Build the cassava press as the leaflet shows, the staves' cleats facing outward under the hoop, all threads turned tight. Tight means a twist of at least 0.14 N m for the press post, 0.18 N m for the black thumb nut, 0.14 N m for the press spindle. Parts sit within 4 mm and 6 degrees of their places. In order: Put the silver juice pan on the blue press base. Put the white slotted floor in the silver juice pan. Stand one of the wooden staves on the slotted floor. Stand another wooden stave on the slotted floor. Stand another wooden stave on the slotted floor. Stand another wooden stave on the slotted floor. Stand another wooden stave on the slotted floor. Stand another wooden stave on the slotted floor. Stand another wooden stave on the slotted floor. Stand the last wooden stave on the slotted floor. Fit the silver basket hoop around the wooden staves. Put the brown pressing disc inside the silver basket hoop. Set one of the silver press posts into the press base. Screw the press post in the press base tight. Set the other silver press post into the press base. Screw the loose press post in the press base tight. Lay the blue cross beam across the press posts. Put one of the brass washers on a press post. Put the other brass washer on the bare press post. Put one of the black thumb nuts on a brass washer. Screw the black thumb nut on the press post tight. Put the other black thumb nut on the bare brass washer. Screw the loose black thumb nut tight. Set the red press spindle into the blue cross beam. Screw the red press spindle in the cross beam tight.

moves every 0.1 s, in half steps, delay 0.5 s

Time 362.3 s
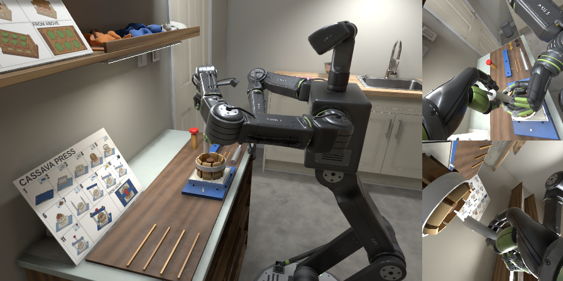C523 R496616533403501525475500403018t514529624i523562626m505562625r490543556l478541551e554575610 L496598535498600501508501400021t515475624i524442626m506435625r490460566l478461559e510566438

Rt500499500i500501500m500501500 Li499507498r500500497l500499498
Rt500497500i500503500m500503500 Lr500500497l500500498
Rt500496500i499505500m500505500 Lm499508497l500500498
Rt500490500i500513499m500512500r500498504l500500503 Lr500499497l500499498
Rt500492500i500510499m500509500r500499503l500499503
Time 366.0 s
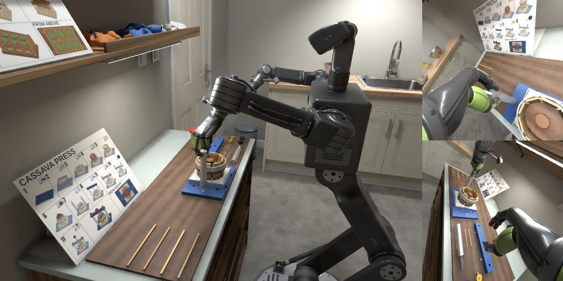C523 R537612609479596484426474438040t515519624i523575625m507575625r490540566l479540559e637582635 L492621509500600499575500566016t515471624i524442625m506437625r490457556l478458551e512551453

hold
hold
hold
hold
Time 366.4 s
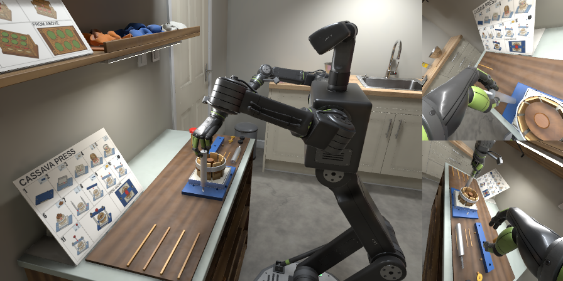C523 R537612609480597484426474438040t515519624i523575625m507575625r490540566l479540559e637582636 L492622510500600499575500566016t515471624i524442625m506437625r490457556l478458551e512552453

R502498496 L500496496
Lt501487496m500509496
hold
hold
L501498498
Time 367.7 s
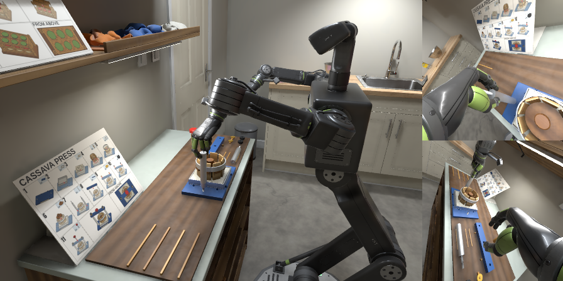C523 R537612609480597484426474438040t515519624i523575625m507575625r490540566l479540559e637582636 L491623509502600499575500566016t515471624i524442625m506437625r490457556l478458551e512552453

L501506498
L502508496
L502508496
L502508496
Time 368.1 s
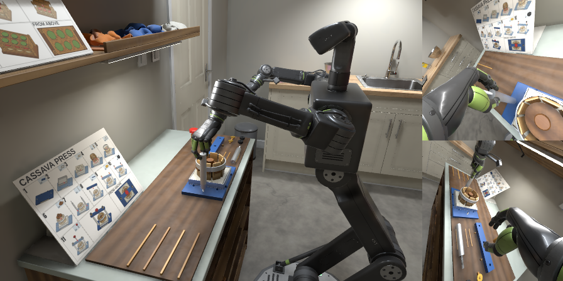C523 R537612609480597484426474438040t515519624i523575625m507575625r490540566l479540559e637582636 L491625509502600499575500566016t515471624i524442625m506437625r490457556l478458551e512553453

L501508498
L503506499
L502504496
L502498496t501483495m500511495
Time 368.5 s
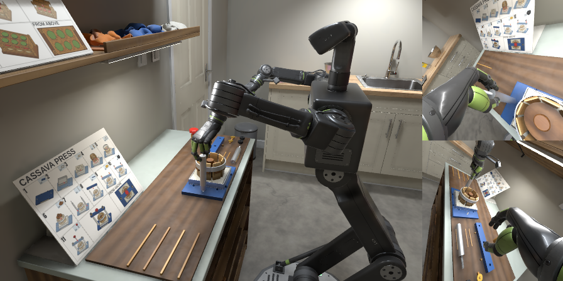C523 R537612609480597484426474438040t515519624i523575625m507575625r490540566l479540559e637582636 L491626509501600499575500566016t515471624i524442625m506437625r490457556l478458551e511554453

hold
hold
hold
hold
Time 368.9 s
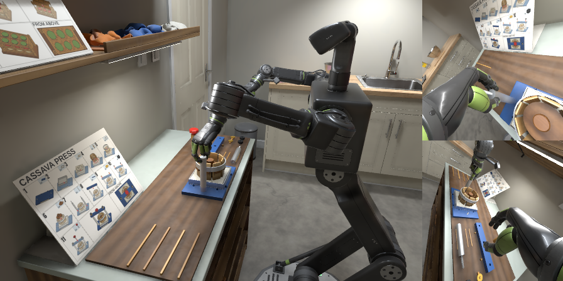C523 R537612609480597484426474438040t515519624i523575625m507575625r490540566l479540559e637582636 L491628509501600499575500566016t515471624i524443625m506438625r490457556l478458551e511555454

hold
L503502495502530501500t501487496i499503499m499509496
L504506493502562501500t500488497m499508496
L502506492502588501500e508494425
L501506494500606500500t499486496e513498410
L501506494500616500500t498485496i499504499m500508497
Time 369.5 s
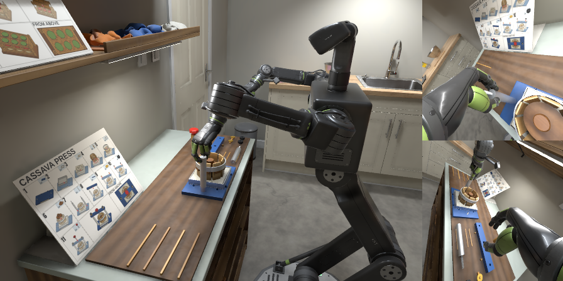C523 R537612609480597484426474438040t515519624i523575625m507575625r490540566l479540559e637582636 L491628509501600499575500566015t515471624i524443625m507438625r490457556l478458551e511555454

L501506494500614500500e525514396
L499506493500606500500
L499506493500594500500e526504434
L499506493500584500500
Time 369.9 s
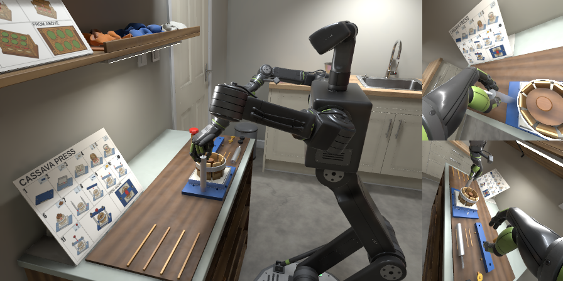C523 R538612609480596484426474438040t515519624i523575625m507575625r490540566l479540559e637582636 L491628509501600500597499522016t517472624i524442625m506439624r490457556l478458551e512554444

L497506492500574500500e515498472
L497506494502566501500
L496506495502564501500t496486496e498534483
L496506495500566500500e490568481
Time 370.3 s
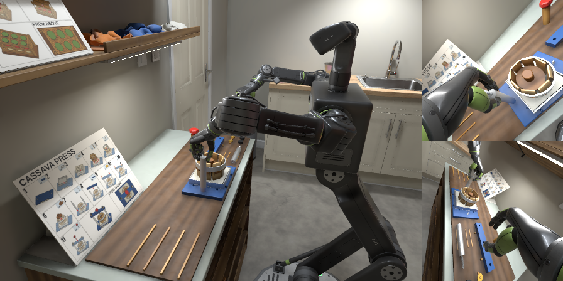C523 R538612608480597484426474438040t515519624i523575625m507575625r490540566l479540559e637582636 L492628509501600499584499446016t517471624i524442625m506439624r490457556l478458551e517556424

L495506493501568498500
L494506495501570498500
L494506495500576500500
L494506495502586501500t495486496
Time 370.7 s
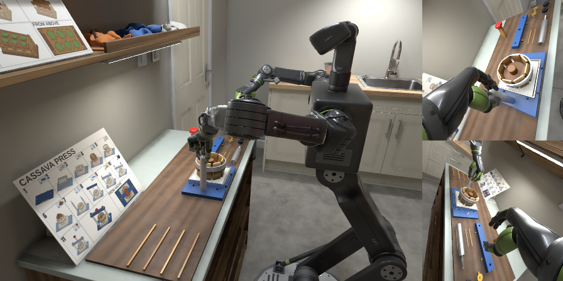C523 R538612609480596484426474438040t515519624i523575625m507575625r490540566l479540559e637582636 L492628509500600499544499410016t517471624i524442626m506439624r490457556l478458551e520556417

L495506497502598501500
L495506497500608500500e468524583
Re500502500 L495506497500614500500
L496504500500618500500t494487496
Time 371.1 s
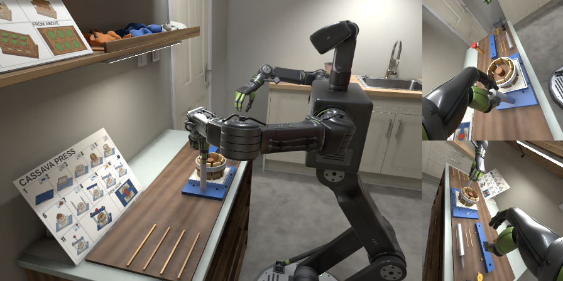C523 R538612608480597484426474438040t515519624i523575625m507575625r490540566l479540559e637582636 L493628509500600499489499401016t517471624i524441626m506438624r490457556l478458551e517570417

L496506500501618498500
L497506501501618498500
L499504502500610500500t496491497i499504498m500507497e496482597
L499504502498570499500t499497499i500501499m500503499
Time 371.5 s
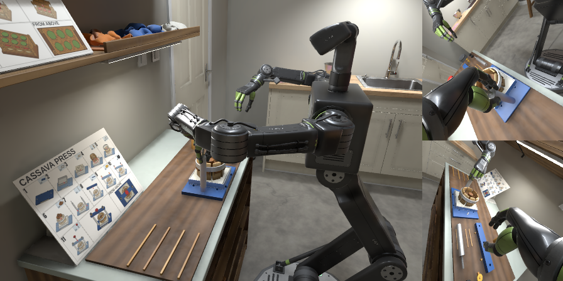C523 R538612608479597484426474438040t515519624i523575625m507575625r490540566l479540559e637582636 L493628508500600500430500428015t517470624i524441626m506438624r490457556l478458551e512575427

L501504503t501501500i500499500m500499500
Lt501503500i500497500m500498500
Lt500505500i500495500m500496500
Lt499506500i500490499m500495500r500502503l501502502
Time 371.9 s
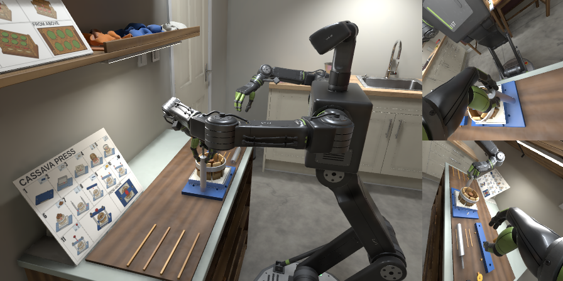C523 R537612608480597484426474438040t515519624i523575625m507575625r490540566l479540559e637582636 L492628508500600501400500505016t515470624i524441626m506437625r490457556l478458551e508577449

Lt499503500i499491499r500501503l500501502
Lt499500500i499495500m500499500r500502507l501502505
Li499500500l500501504
Lr500500504l500501502
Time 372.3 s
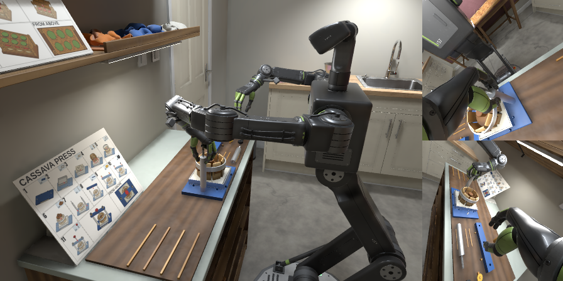C523 R537612608480597484426474438040t515519624i523575625m507575625r490540566l479540559e637582636 L492629508501600500403501526021t516472624i525438626m507435625r490457556l478458551e508574457

L503498495i500502500r500500502l500500502
Lr500500502
hold
L501498498r500500502l500500502
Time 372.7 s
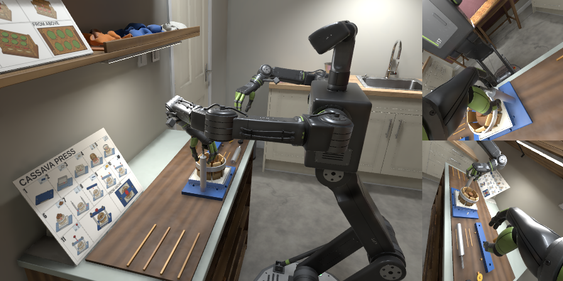C523 R537612609480597484426474438040t515519624i523575625m507575625r490540566l479540559e637582636 L492629509501600500403501526031t515476624i524429625m507431625r490459561l479460555e508574457

hold
L501498498501486503500
L503496499501460503500l501500501e500492475
L504496497502430501500
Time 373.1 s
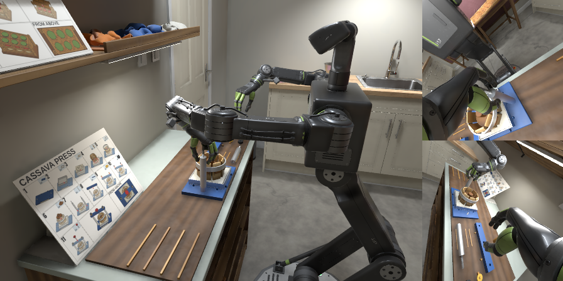C523 R537612609480597484426474438040t515519624i523575625m507575625r490540566l479540559e637582636 L492629508501600500403501526029t515475624i524431625m507431625r490459565l478460558e508574456

L504496497500404500500
L502496496500388500500e509500405
L501498498500384500500
L501498498502384501500e527486397
L501498498502384501500
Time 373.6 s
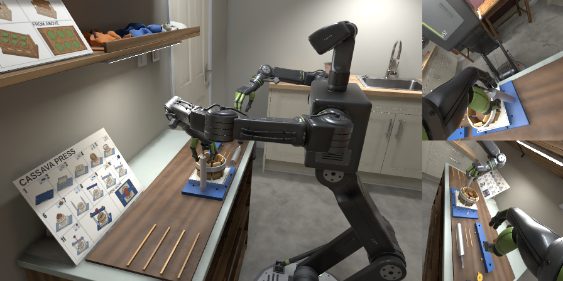C523 R537612609480597484426474438040t515519624i523575625m507575625r490540566l479540559e637582636 L492629509500600500400500506029t515475624i524431625m507431625r490459566l479461560e508573454

L503496499502390501500e535466421
L502496501502406501500
L500498500502416501500e525448470
L500498500502426501500e522434489
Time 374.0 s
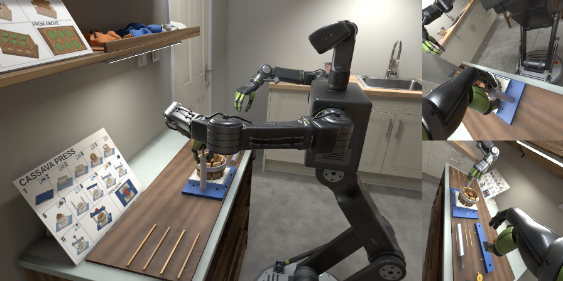C523 R537612608480597484426474438040t515519624i523575625m507575625r490540566l479540559e637581635 L492629509500600499427499432029t515475624i524431625m507431625r490459566l479461560e510573435

L501496498502436501500
L503498499502442501500
L504500497500444500500e508458515
L502498496500440500500e500492509
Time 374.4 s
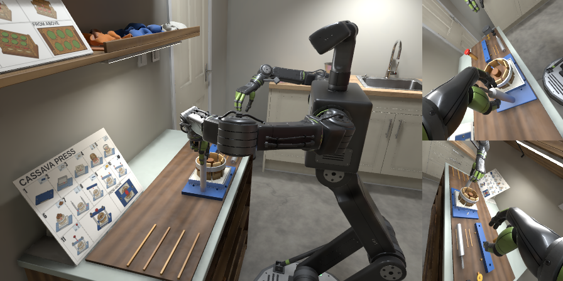C523 R537612608480597484426474438040t515519624i523575625m507575625r490540566l479540559e637582635 L492629509500600498494498400029t515475624i524431625m507431625r490459566l479461560e517567419

L499498497500434500500e488530501
L499498497500430500500e480550503
L497498496499422502500e474546523
L499498497499408502500
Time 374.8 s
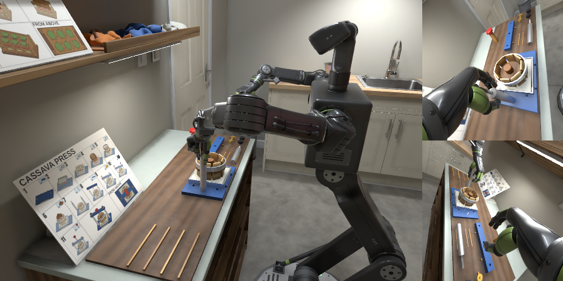C523 R537612609480597484426474438040t515519624i523575625m507575625r490540566l479540559e637582636 L492629509500600499539499408029t515475624i524431625m507431625r490459566l479461560e520553418

L500498500500394500500
L502498501499388502500e469492601
L503500499499386502500t500497500i500504500m500504500
L502498496499384502500e482502608
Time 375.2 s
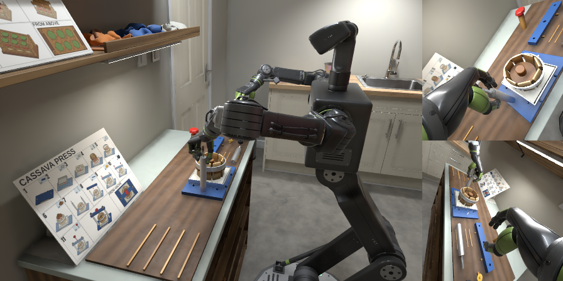C523 R537612608480597484426474438040t515519624i523575625m507575625r490540566l479540559e637582636 L492629509501600499578498437029t515475624i524431625m507431625r490459566l479461560e519557419

L503498495498394499500t500497500i500504500m500504500
L504498497498438499500t500501500i500504500m500504500
L502500496498478499500i500504500m500504500
Li500504500m500504500
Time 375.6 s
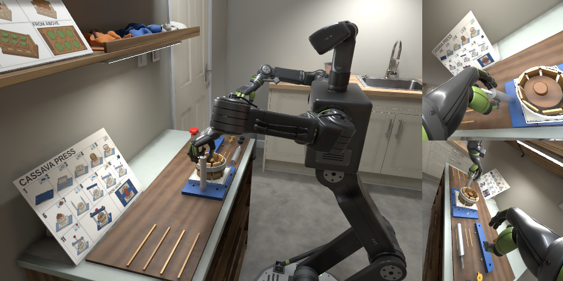C523 R537612609480597484426474438040t515519624i523575625m507575625r490540566l479540559e637582636 L492629509501600500600499510028t515475624i524432625m507431625r490459566l479461560e513559434

Li500504500m500499500
Li500504500
L503498499t500497500i500501500m500501500
Lt500493499i499502499m499505499r500500498l500500498
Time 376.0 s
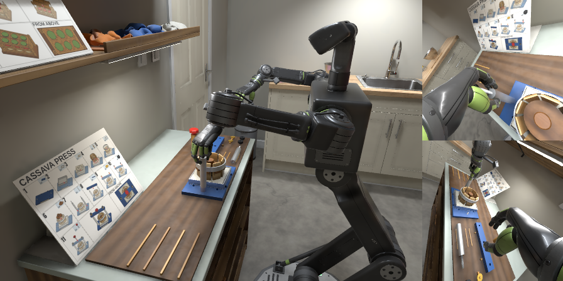C523 R537612609480597484426474438040t515519624i523575625m507575625r490540566l479540559e637582636 L492629509500600500577500564022t515474624i524437625m507436625r490459566l479461560e510561450

Lr500500497
L503498499i499503499l500500497
Lt501493499i499504499r500500497
Lt501492498i499505498m500505498r500500497l501499498
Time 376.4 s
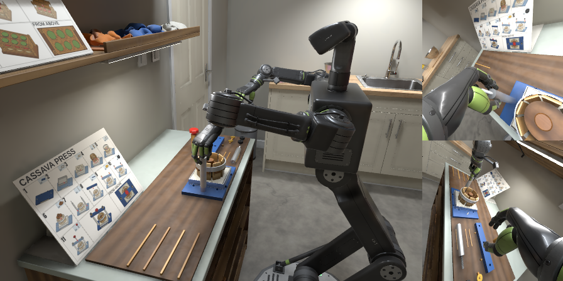C523 R537612608480597484426474438040t515519624i523575625m507575625r490540566l479540559e637582636 L492629509500600500577500564022t515475624i524440626m507436625r490459566l479461560e510561451

Ll501499498
Lt501491498i499507498m500507498r500500497l501499498
Ll500500498
L501498498500516500500r500500497l500500498
L501498498500540500500t501490497l500500498e503492472
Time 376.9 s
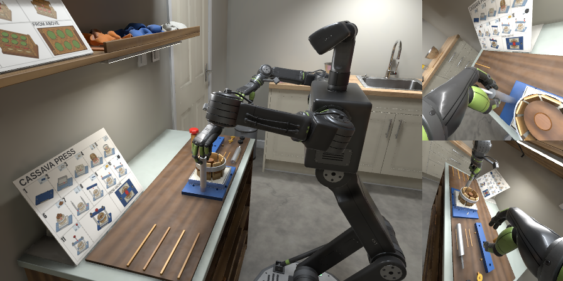C523 R537612609480597484426474438040t515519624i523575625m507575625r490540566l479540559e637582636 L492629509500600500577500564018t515473624i524439625m506438625r490459563l479460557e510561451

L502498496502568501500t500488497i499507498m500507497r500499497l500499498
L502498496503590499500t500491498i499505499m500506498e513490423
L501498498501602498500l500499499
L502498496500606500500t500489498i499506498r500499499e523504404
L502498496502604501500t500487497
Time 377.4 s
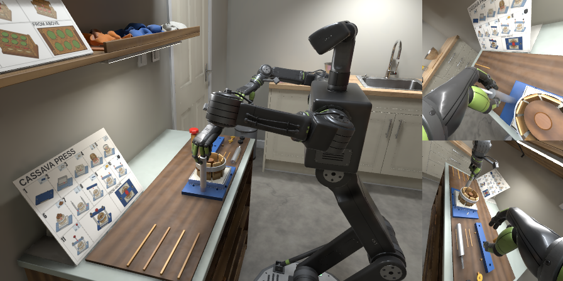C523 R537612609480597484426474438040t515519624i523575625m507575625r490540566l479540559e637582636 L492629509501600500579500561017t515472624i524440625m506439625r490459559l479460554e510560450

L502500496503602499500t500485496i499507497m500507497r499499499
L502500496501594498500t499486496r499499499e526500441
L502500496500582500500
L502498496502572501500
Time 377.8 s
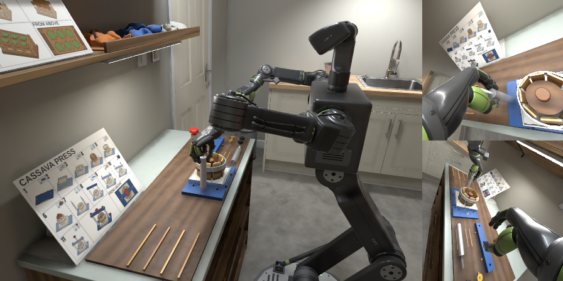C523 R537612609480597484426474438040t515519624i523575625m507575625r490540566l479540559e637582636 L492629509501600500600499504018t515473624i524440626m506439625r490459557l478459552e512559435

L500498496503566499500
L500498496503566499500
L500498496501566498500e493550492
L499498497501570498500e487576500
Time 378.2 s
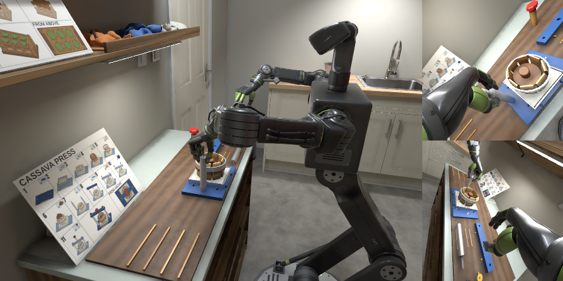C523 R537612608480597484426474438040t515519624i523575625m507575625r490540566l479540559e637582636 L492629509501600499577499436017t516472624i524440625m506439625r490458556l478458551e518560419

L500498496501580498500e482582518
Re500502500 L500498496501588498500
L500498496501596498500e468540560
L500498496500604500500
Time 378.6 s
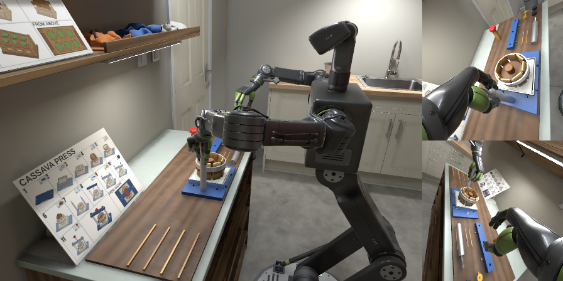C523 R537612609480597484426474438040t515519624i523575625m507575625r490540566l479540559e637582636 L492629509500600499535499406017t515472624i524440625m506439625r490457556l478458551e519562415

L500496496501606498500
L500496496499606497500e474504597
L500496496498606499500e477488603
L499496497500606500500
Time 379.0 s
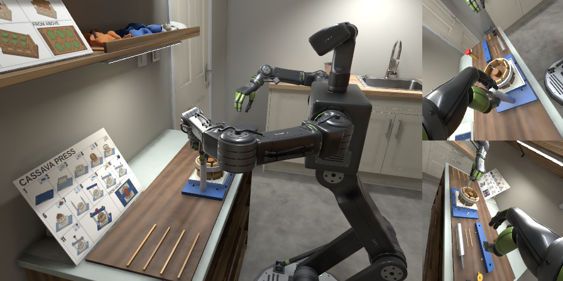C523 R537612608480597484426474438040t515519624i523575625m507575625r490540566l479540559e637583636 L492629509500600499479499402017t516472624i524440625m506439626r490457556l478458551e516577418

Re499500502 L499496497498606499500e492478597
L499496497498602499500t498490497i499506498m500507497e501452589
Re500500500 L501494498498568499500t499496499i500502499m500503499
L502494496t500501500i500499500m500499500
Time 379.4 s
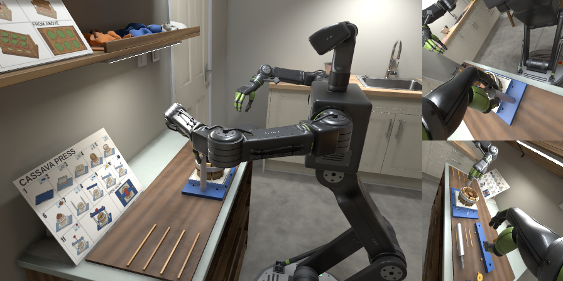C523 R537612609480597484426474438040t515519624i523575625m507575625r490540566l479540559e637582636 L492629509500600500417500445017t516471624i524440625m506439626r490457556l478458551e510581436

L500496496500502500500t500503500i500497500m500497500
L500498496499492502500t500505500i500495500m500495500
L501496498499474502500t500505500i500492500m500493499r500501502l500500502
L503496499500454500500t500501500i499494500m500494499r500502506l501502505
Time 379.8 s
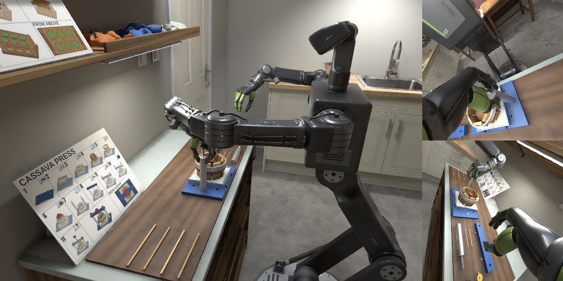C523 R537612608480597484426474438040t515519624i523575625m507575625r490540566l479540559e637582636 L492629509500600501402500519017t515471624i524440625m506438626r490457556l478458551e508575455

L504498497500428500500i499497500m500497499r500501505l500501503e499504450
L502500496500408500500m500501500l501502505
L502498496500396500500m500501500r501502503l500501504e511496411
Re497498501 L501498498500394500500r501502504
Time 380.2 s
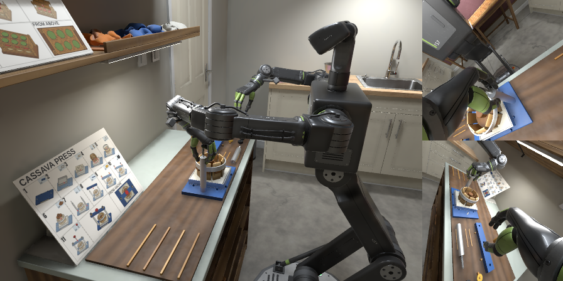C523 R537612608480597484426474438040t515519624i523575625m507575625r490540566l479540559e637582636 L492629508500600500404500527023t515474624i525436625m507435626r490457556l478458551e508573456

L503498499500394500500r500501503
L503496499502394501500l501500501
L501500498502394501500r500499501
L501498498502398501500r500499501e533464434
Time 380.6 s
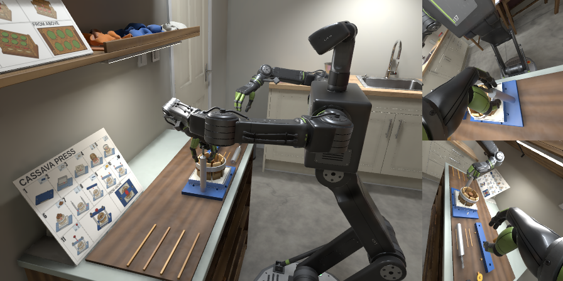C523 R537612609480597484426474438040t515519624i523575625m507575625r490540566l479540559e637582636 L492629509499600499402499478030t515476624i524431625m507430625r490459561l478460556e508574446

L501498498502412501500e528446460
L501496498502426501500e523436483
L501498498502436501500
L503498499502440501500
